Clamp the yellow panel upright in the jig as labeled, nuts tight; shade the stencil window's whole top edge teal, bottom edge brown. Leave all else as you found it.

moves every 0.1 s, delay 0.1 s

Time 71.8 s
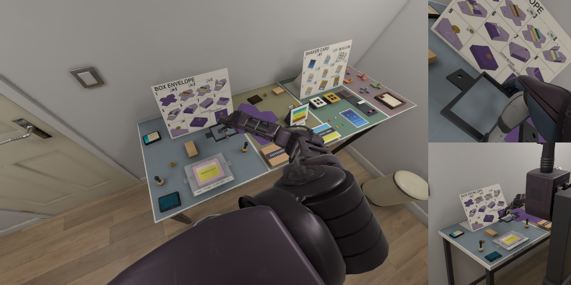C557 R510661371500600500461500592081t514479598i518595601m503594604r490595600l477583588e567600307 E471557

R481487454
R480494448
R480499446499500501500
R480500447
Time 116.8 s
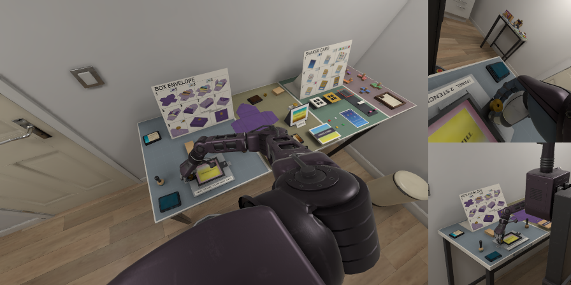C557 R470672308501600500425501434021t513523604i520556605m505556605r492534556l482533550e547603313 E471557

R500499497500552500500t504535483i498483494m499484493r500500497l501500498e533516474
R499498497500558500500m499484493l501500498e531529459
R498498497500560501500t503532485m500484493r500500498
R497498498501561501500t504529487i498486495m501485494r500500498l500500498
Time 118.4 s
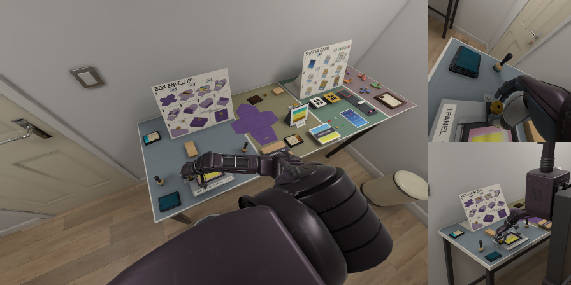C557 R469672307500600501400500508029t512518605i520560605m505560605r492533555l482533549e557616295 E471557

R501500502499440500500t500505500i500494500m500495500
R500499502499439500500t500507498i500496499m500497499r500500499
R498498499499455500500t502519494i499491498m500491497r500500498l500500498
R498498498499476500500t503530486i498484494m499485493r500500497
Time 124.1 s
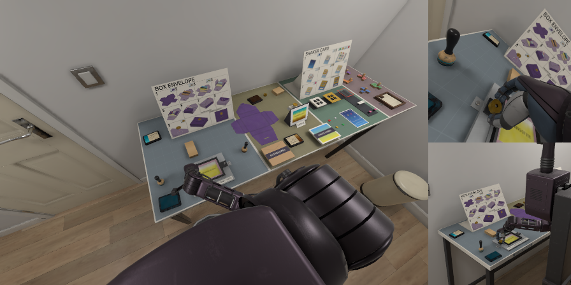C557 R470672309500600500468500595032t512517604i520561605m506562605r492534555l482533550e542631263 E471557

R499491499
R501481501t501496500i500504500m500504500
R507471508501501501500e502499499
R516469518502501501500t500497500e505499495
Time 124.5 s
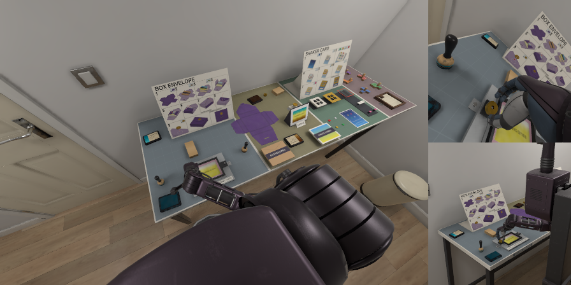C557 R470667309500600500468500595035t513515604i520563605m506563605r492534555l482533550e542631263 E471557

R524474525503501501500t500499500e507499491
R529480530504501501500e509500492
R532486533504502502500e513499497
R533488535504502502500e519496507
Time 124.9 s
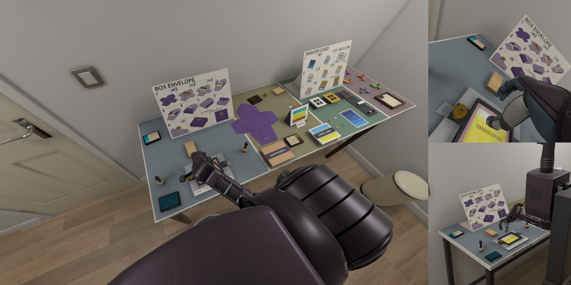C557 R480658319498600504470495595039t513513604i520565605m506566605r492534555l482533550e544631261 E471557

R534490536504501501500
R534489536504501501500
R534489536504501501500
R534489536504502502500
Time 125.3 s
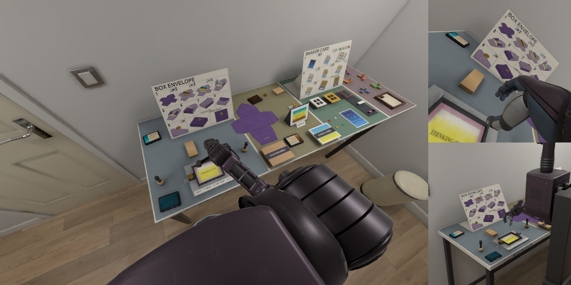C557 R494653333495599509471490595040t513513604i520565605m506566605r492534555l482533550e553628265 E471557

R534489536
R534489535503501501500
R534489536504501501500
R534489536505501502500
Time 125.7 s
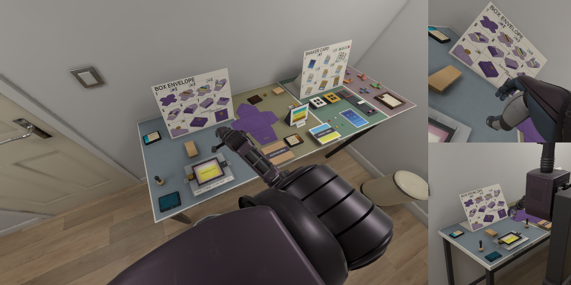C557 R507649348494599514473485595040t513513604i520565605m506566605r492534555l482533550e562623272 E471557

R534489536504502502500
R534489535504502502500
R534489535504501501500
R533489535504501501500
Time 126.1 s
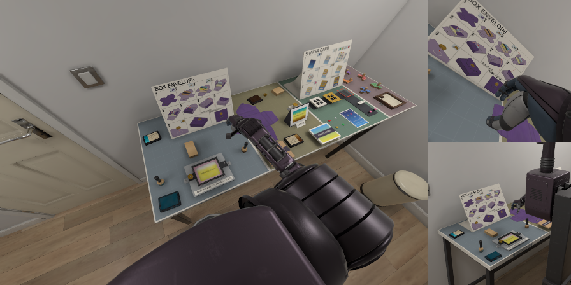C557 R521645362491598519476479595040t513513604i520565605m506566605r492534555l482533550e570617278 E471557

R534488536504501501500
R532489533503501502500
R521493521502501501500
R508497509
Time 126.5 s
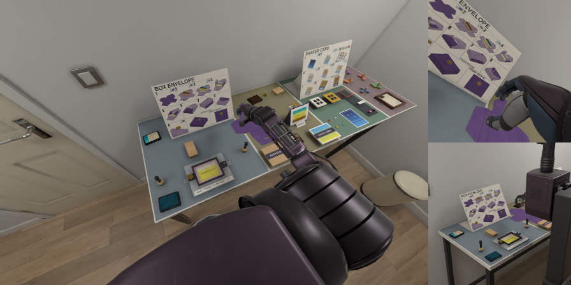C557 R534641376489597523477475594040t513513604i520565605m506566605r492534555l482533550e576610284 E471557

hold
hold
hold
hold
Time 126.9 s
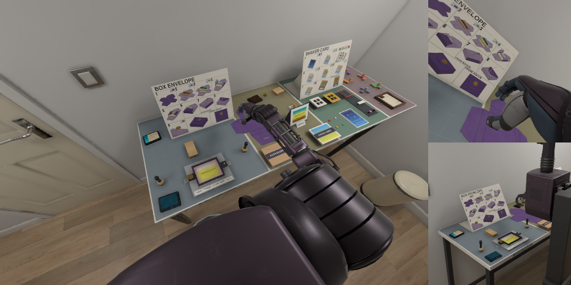C557 R535640377489597524477474594040t513513604i520565605m506566605r492534555l482533550e577609285 E471557

hold
B499498501
R499499499 B497493504
B495487506
B493481509
B492475511
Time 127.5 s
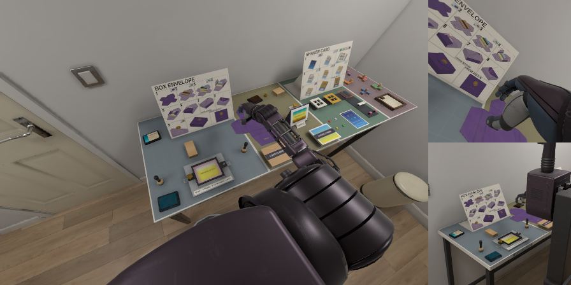C557 R535640377490597524477474594040t513513604i520565605m506566605r492534555l482533550e578609286 E472557

B490470514
B488466516
B486461519
B485457521
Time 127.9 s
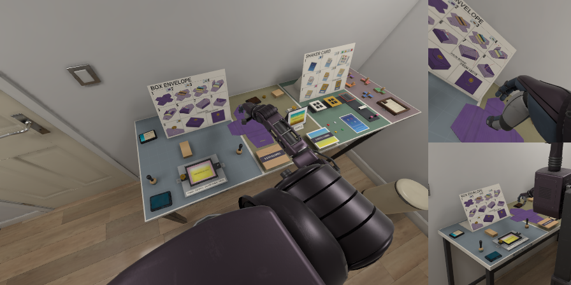C557 R535640377490597524477475594040t513513604i520565605m506566605r492534555l482533550e577609285 E471557

B484453522
B483448524
B482445526
B481443527
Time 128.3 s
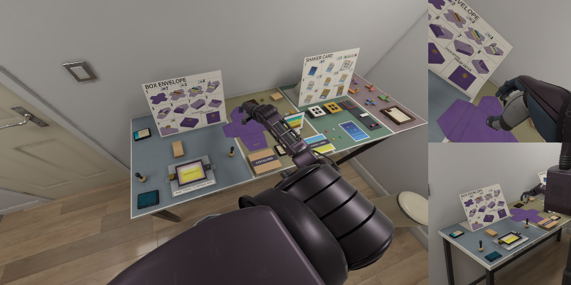C557 R535640377490597524477474594040t513513604i520565605m506566605r492534555l482533550e578609286 E472557

B479440528
B479438530
B479437530
B479435531
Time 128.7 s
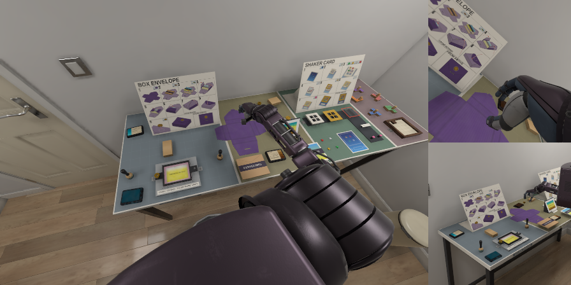C557 R535640377490597524477474594040t513513604i520565605m506566605r492534555l482533550e577609286 E472557

B478435531
B478435531
B479436530
B479436530
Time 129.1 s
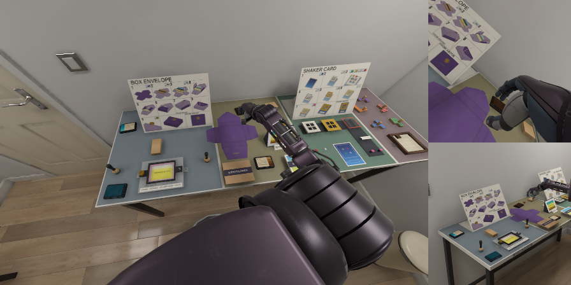C557 R535640377489597524478474594040t513513604i520565605m506566605r492534555l482533550e576609285 E471557

B479439529
B479440529
B481442527
B482445526
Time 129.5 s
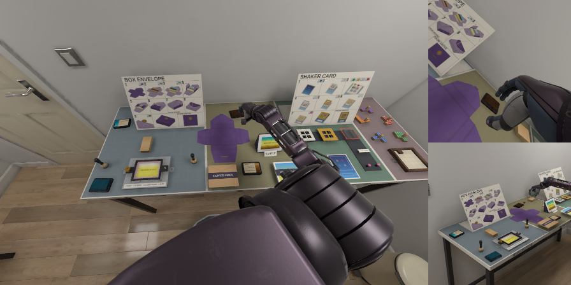C557 R535640377489597524477474594040t513513604i520565605m506566605r492534555l482533550e577609285 E471557

B483449524
B484453523
B485457520
B486461518
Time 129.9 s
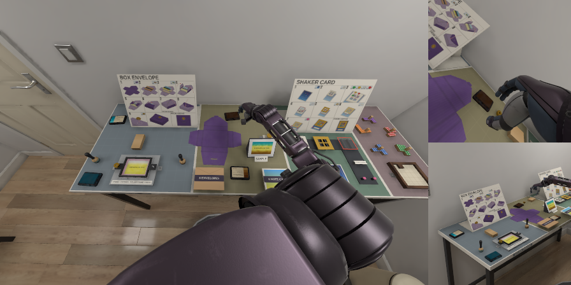C557 R534640377489597524477474594040t513513604i520565605m506566605r492534555l482533550e576609285 E471557

B488466516
B490471514
B492476512
B493482509
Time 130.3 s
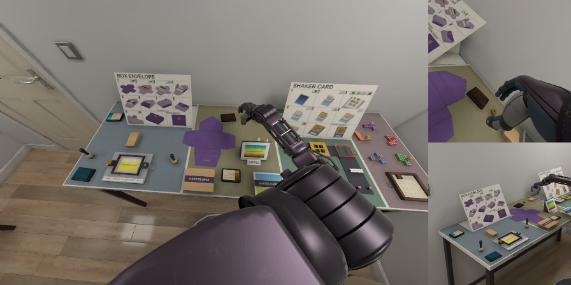C557 R534640377489597524477474594040t513513604i520565605m506566605r492534555l482533550e576609285 E471557

B495488506
B497493503
hold
hold
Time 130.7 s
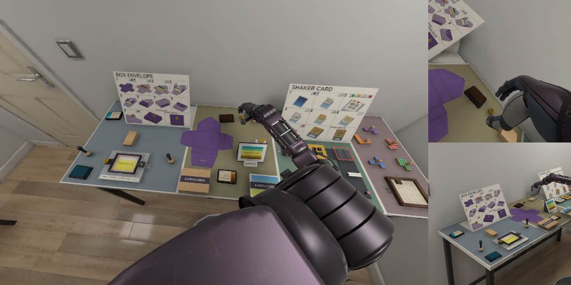C557 R534640377489597524477474594040t513513604i520565605m506566605r492534555l482533550e576609285 E471557

hold
R499501500
R500506499e501506500
R500514499e501514500
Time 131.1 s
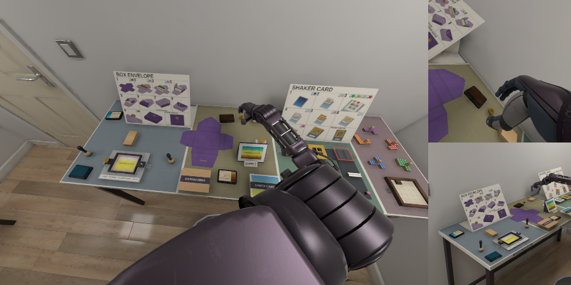C557 R535640377490597524477474594040t513513604i520565605m506566605r492534555l482533550e577609285 E472557

R499521499e500521500
R499526500e499524500
R499529500e499525499
R499526500e500524500
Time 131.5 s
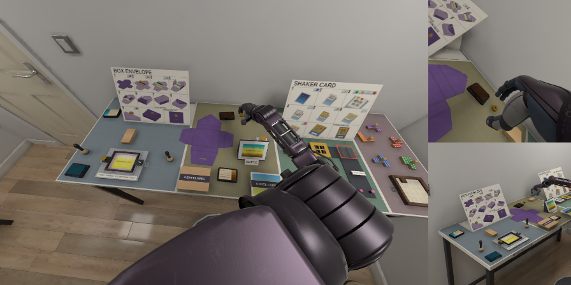C557 R535641377489597524477474594040t513513604i520565605m506566605r492534555l482533550e577609285 E471557

R499524499e500523500
R499521499e500522500
R499521499e501522500
R499521499e501522501
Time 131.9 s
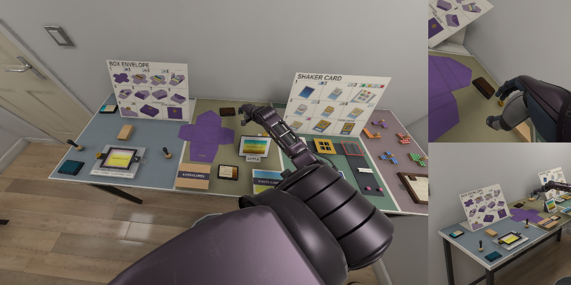C557 R535642377489597524477474594040t513513604i520565605m506566605r492534555l482533550e576610285 E471557

R499522499e501523500
R499521500e501522501
R499515500e502519501
Re502511501
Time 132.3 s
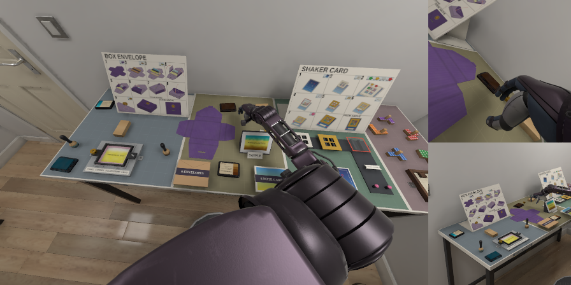C557 R535642377489597524477474594040t513513604i520565605m506566605r492534555l482533550e577610285 E471557

hold
hold
hold
hold
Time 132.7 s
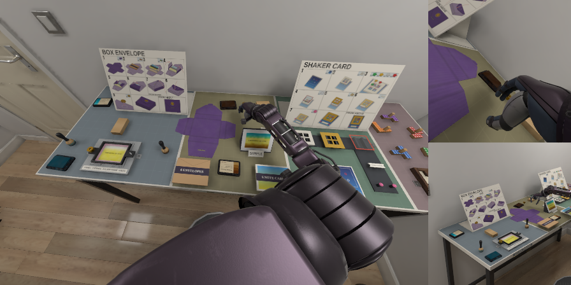C557 R535640377489597524477474594040t513513604i520565605m506566605r492534555l482533550e577609286 E471557

R504500518496507499500
R508500536492514498500
R510500549489518498500
R510501550489518498500
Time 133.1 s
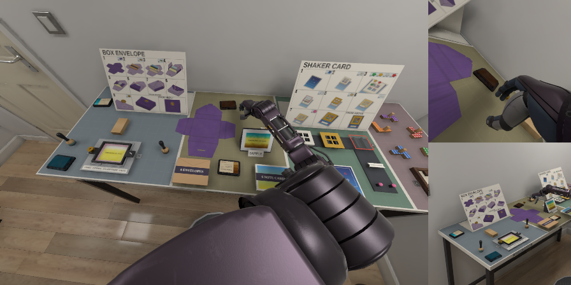C557 R536640383492598520485479597040t513513604i520565605m506566605r492534555l482533550e572609292 E471557

R510500549490518497500
R510500546490518497500
R508504538492515498500
R506507528494511498500
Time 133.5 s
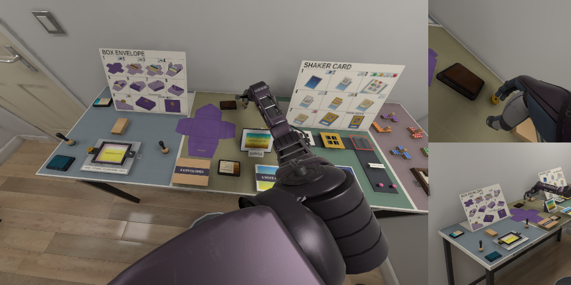C557 R541641402498600506509494599040t513513604i520565605m506566605r492534555l482533550e557602310 E471557

R504506515497506498500
hold
R500499499500501499500
hold
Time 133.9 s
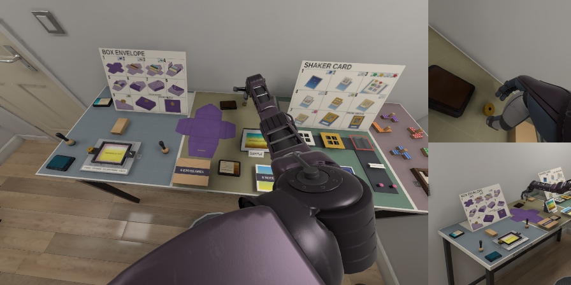C557 R543643409500600500519500598040t513513604i520565605m506566605r492534555l482533550e547595319 E471557

hold
hold
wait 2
R501499498
hold
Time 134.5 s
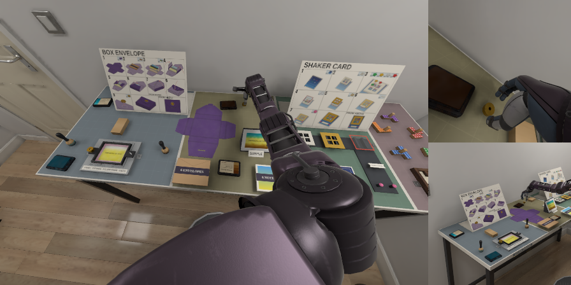C557 R543643409500600500519500598040t513513604i520565605m506566605r492534555l482533550e547595319 E471557

hold
hold
R500509499
R500518501
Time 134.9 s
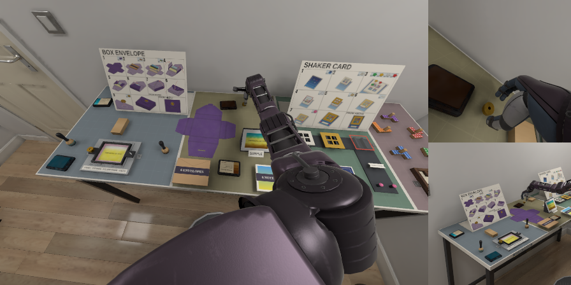C557 R543643409500600500519500598040t513513604i520565605m506566605r492534555l482533550e547595319 E471557

R499519501
R498512500
R499505498
hold
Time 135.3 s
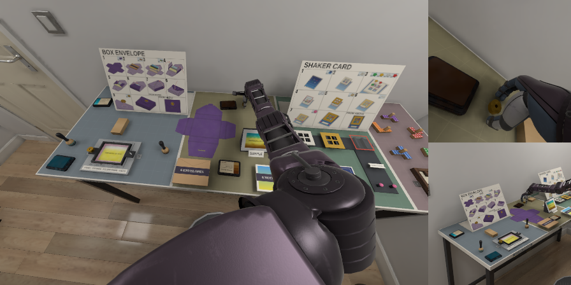C557 R543650410500600500519500598040t513513604i520565605m506566605r492534555l482533550e544594320 E471557

hold
Rt500505500i500495500m500495500
hold
Rt500505500i500495500m500495500
Rt500504500i500495500m500495500
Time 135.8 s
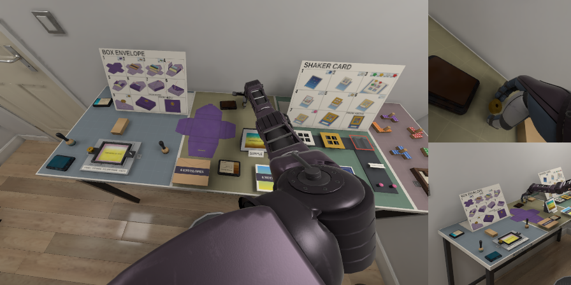C557 R543650410500600500519500598033t513516604i520562605m506562605r492534555l482533550e544594320 E471557

Rt500504500i500495500m500495500
Rt500504500i500495500m500495500
Rt500504500i500495500m500495500
Rt499500500i500495500m500495500
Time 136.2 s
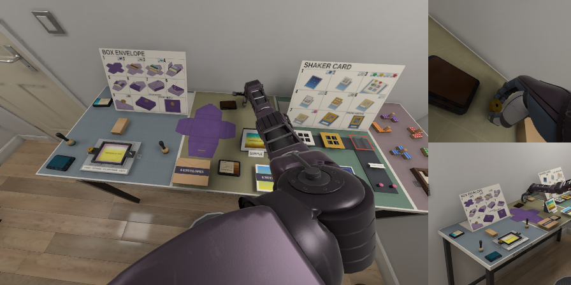C557 R543650410500600500519500598023t513520605i520556605m506557605r492534555l482533550e544594320 E471557

Rt500499500i500500499m500495500
Rt500502500i500498500m500499500
Rt501510498i499496499m500498499r500500499
Rt502517495i499492498m499496497r500500497l500500498
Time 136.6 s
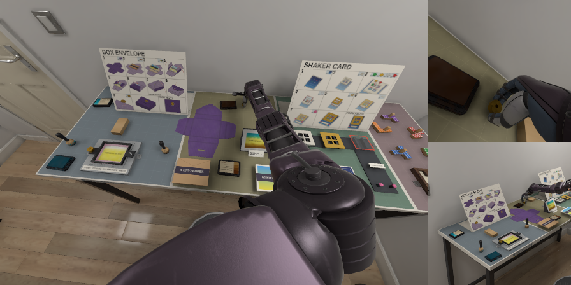C557 R543650410500600500519500598022t512519605i520555605m506552606r492534555l482533550e544594320 E471557

Rt501515496
Ri499492498m500494498
Ri498491498r500500498l501500498
Rt501514497r500500498
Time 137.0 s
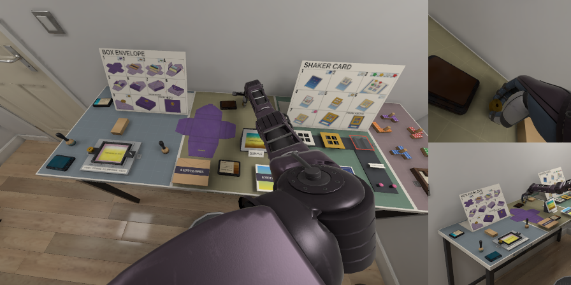C557 R543650410500600500519500598019t512522604i521554605m505553605r492534553l482533548e544594320 E471557

Ri498491497m499493497r500500498l501500498
Rt502515496r500500498l500500498
R500497499t502516495r500500498
R500493499r500500498l500500498
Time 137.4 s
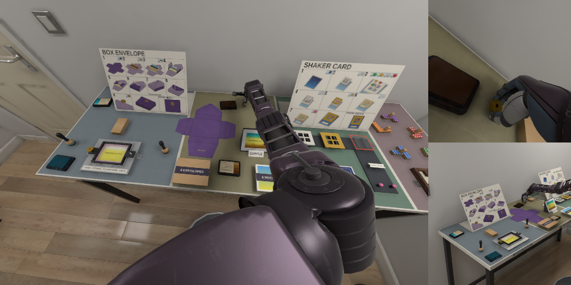C557 R543650410500600500519500598019t512522605i520554605m505552605r492534551l483533546e544594320 E471557

R498485494501497501500t502517495i499491497r500501498l500501499
R494477484504491501500l500501499
R490474473506485501500t502518495i499490497m500493497
R485479463507482501500t502519494i498489497r499501499l500501499
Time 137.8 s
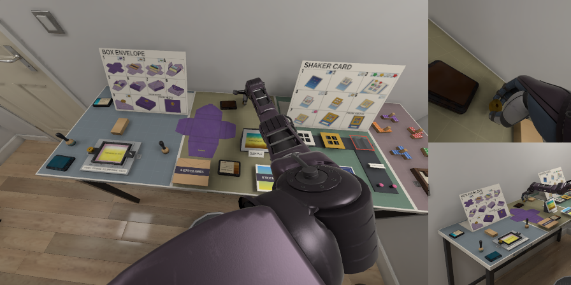C557 R542645408500600502515498599018t512522604i520554605m505552605r492534548l482534544e549598317 E471557

R481485457507480502500
R479491453506480502500
R480493453506480502500
R480495453506481502500
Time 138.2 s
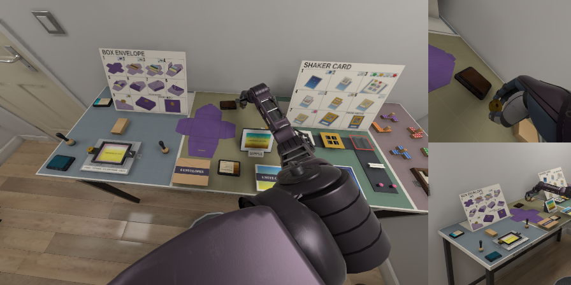C557 R536638393496599511490489599018t512522604i520554606m505552605r491535547l482535543e564606303 E471557

R480495454507481502500
R480495454507481502500
R480495454507480502500
R480495454506480502500
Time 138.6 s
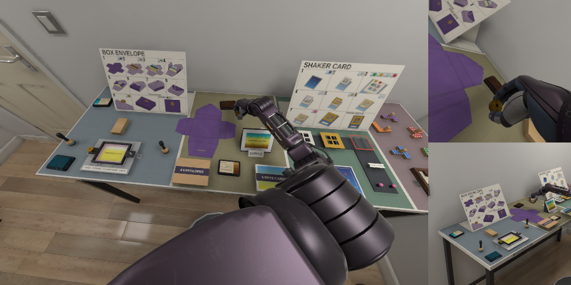C557 R528637376491598519466479592018t512522604i520554606m505552605r491535547l482535543e575608290 E471557

R480495454506481502500
R480495454507481502500
R480495455507481501500
R480495455507480501500
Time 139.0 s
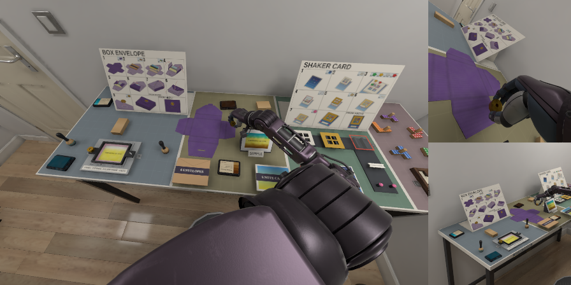C557 R520634358483595524444470577018t512522604i520554606m505552605r491535547l482535543e584606279 E471557

R480495455507480502500
R480495455507480502500
R483496461505484502500
R489498477503490501500
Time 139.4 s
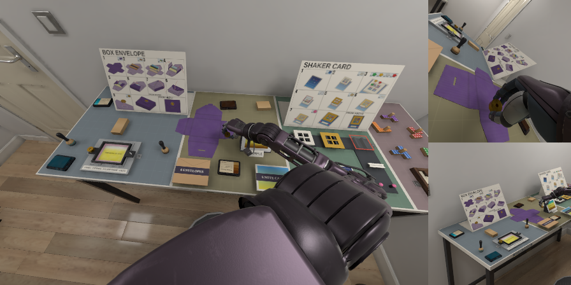C557 R512632340474592528427462557018t512522604i520554606m505552605r491535547l482535543e591601272 E471557

hold
hold
hold
hold
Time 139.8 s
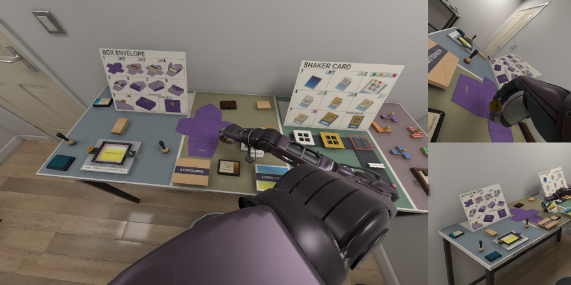C557 R510632335471591528422460549018t512522604i520554606m505552605r491535547l482535543e593598271 E471557

hold
Rt501518495i498488496r500501499
R499500501
hold
hold
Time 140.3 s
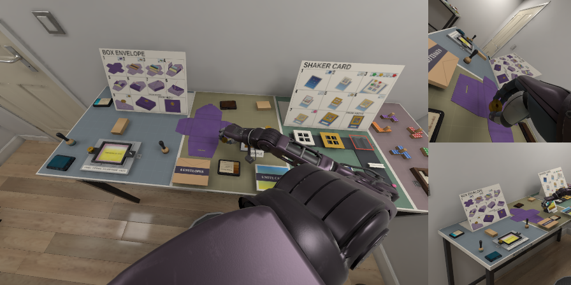C557 R510632335471591528422460549018t512522605i520553606m505552605r491536547l482535543e593598271 E471557

hold
R498499500
R498494500e500494501
R499487500e500486500
R499479500e501478500
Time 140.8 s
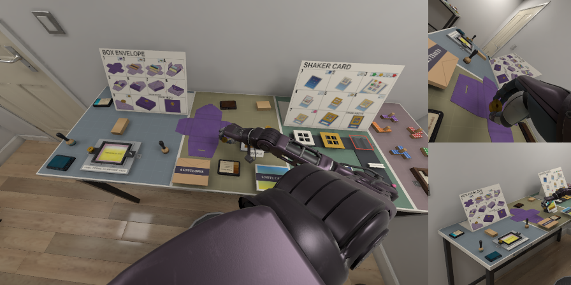C557 R509632335471591528422460549018t511522605i520553606m505552605r491536547l482535543e593598271 E471557

R499473499e501474501
R499471499e502473502
R499474499e501475501
R499478500e500477500
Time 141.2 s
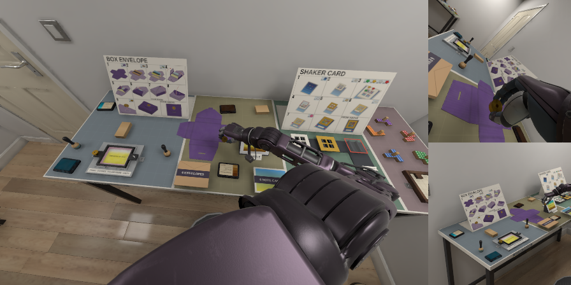C557 R510631335471591528422460549018t511522605i520553606m505552605r491536547l482535543e593598272 E471557

R499477500e500477500
R499478500e500477500
R499477499e501476501
R498478499e500477501
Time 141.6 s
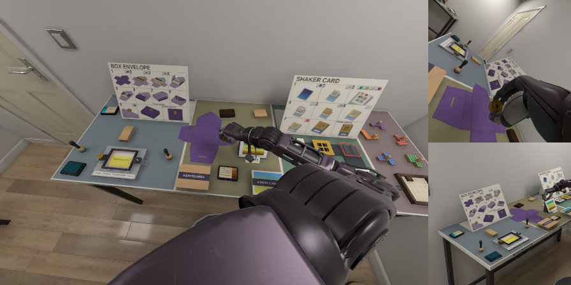C557 R510630335471591528422460549018t511522605i520553606m505552605r491536547l482535543e593598272 E471557

R498479500e500477501
R499482500e499478499
R499488500t503519494m501494498e499482499
hold
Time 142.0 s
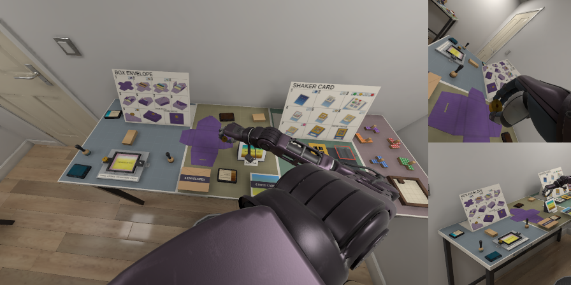C557 R509631335471591528422460549018t511522605i520553606m505552605r491536547l482535543e593598272 E471557

hold
hold
hold
hold
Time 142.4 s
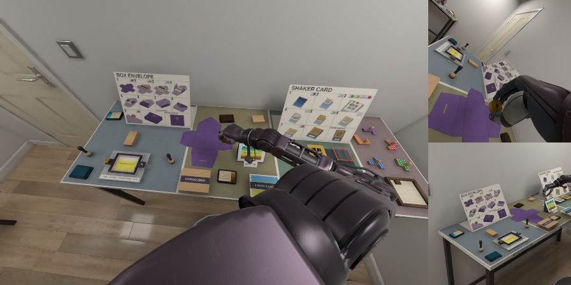C557 R509633335471592528422460549018t512522604i520553606m506553605r491536547l482535543e593598271 E471557

B500501500
B502505498
B504512494
B507519490
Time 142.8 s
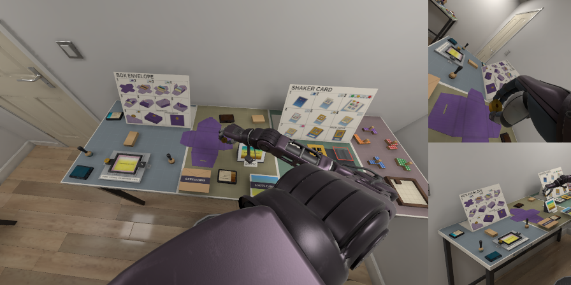C557 R509632335471591528422460549018t512522604i520553606m506553605r491536547l482535543e592598272 E471557

B510526487
B513533485
B516539482
B517545479
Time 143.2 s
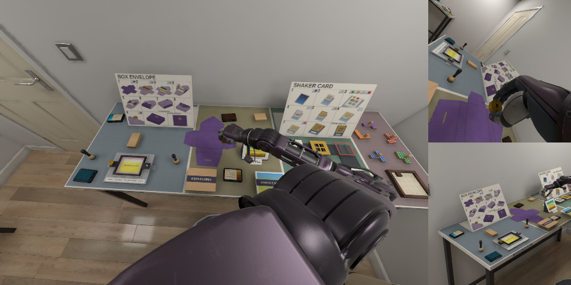C557 R509632335471591528422460549018t512522604i520553606m506553605r491536547l482535543e594599272 E471557

B520550475
B521554474
B524559472
Rt504519494i498488495 B525563470
